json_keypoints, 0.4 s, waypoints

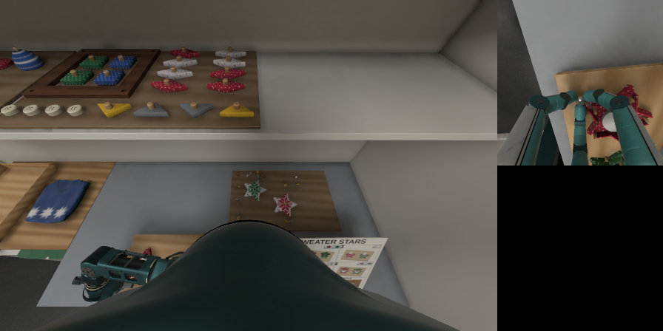R 85 484 34, 0 0 -100, 82 -58 0, 14, tips 0 -15 152, 13 8 152, -13 8 152. Base. Camera 101 1 832, 56 0 -83, 1 -100 0
{"arm": {"points": [84.8, 483.6, 153.6, 71.5, 493.8, 33.6, 99.2, 474.2, 33.7], "thumb": [0.0, -14.7, 152.2], "index": [13.5, 7.8, 152.3], "middle": [-13.4, 7.7, 152.0]}, "base": [0.0, 0.0, 0.000]}

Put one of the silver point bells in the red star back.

{"arm": {"points": [84.8, 483.5, 153.6, 69.1, 495.4, 33.6, 101.6, 472.4, 33.7], "thumb": [0.0, -17.3, 152.3], "index": [16.0, 9.1, 152.3], "middle": [-15.8, 9.0, 152.2]}}
